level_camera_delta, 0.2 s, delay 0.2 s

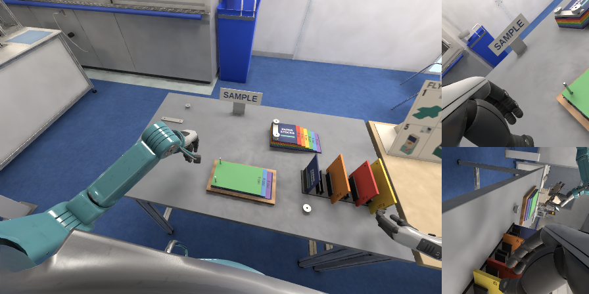R 505 564 166, 18 56 81, -98 0 22, 18, tips 15 30 125, 21 63 126, 4 64 125. L -103 527 373, 0 100 0, -22 0 -98, 29, tips 15 -25 125, 21 -69 125, 4 -69 126. Base. Camera 637, 0 79 61, 100 0 0

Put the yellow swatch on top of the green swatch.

R507506532500500500499t500500500i500499500m500498500 L500500500500500500501t500501499i500500500m500500500 B500500500
